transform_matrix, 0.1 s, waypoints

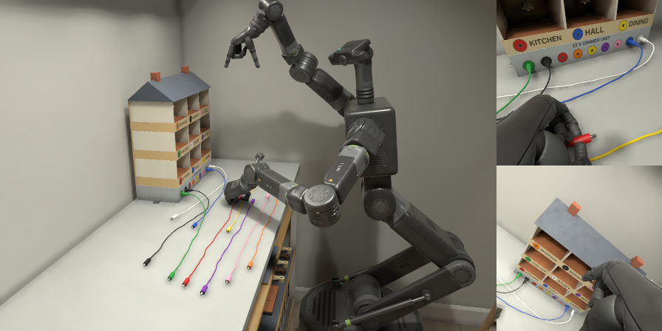R 498 83 497, 0 0 -100, 100 0 0, 72, tips 15 -12 123, 15 106 124, 6 44 74, -10 40 66, -21 39 60. L 494 168 -4, -5 -53 -85, -99 11 -1, 0, tips 18 -35 105, 19 -56 107, 7 -44 73, -10 -40 65, -22 -40 58. Base. Camera 156 1629 602, 19 -94 -30, -98 -20 -1
right matrix: 0.000 1.000 -0.005 0.498 1.000 0.000 0.000 0.083 0.000 -0.005 -1.000 0.497; gripper: 0.072; thumb: 0.015 -0.012 0.123; index: 0.015 0.106 0.124; middle: 0.006 0.044 0.074; ring: -0.010 0.040 0.066; little: -0.021 0.039 0.060
left matrix: -0.092 -0.994 -0.051 0.494 -0.844 0.105 -0.526 0.168 0.528 -0.006 -0.849 -0.004; gripper: 0.000; thumb: 0.018 -0.035 0.105; index: 0.019 -0.056 0.107; middle: 0.007 -0.044 0.073; ring: -0.010 -0.040 0.065; little: -0.022 -0.040 0.058
base: 0.000 0.000 0.000

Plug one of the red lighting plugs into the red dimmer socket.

right matrix: 0.000 1.000 -0.001 0.497 1.000 0.000 -0.001 0.083 -0.001 -0.001 -1.000 0.497; index: 0.016 0.106 0.124; middle: 0.006 0.044 0.075
left matrix: -0.086 -0.995 -0.051 0.493 -0.844 0.100 -0.526 0.168 0.529 -0.002 -0.849 -0.003; thumb: 0.021 -0.061 0.088; index: 0.024 -0.032 0.089; middle: 0.007 -0.044 0.070; ring: -0.010 -0.040 0.062; little: -0.020 -0.040 0.056
base: 0.000 0.000 -0.001
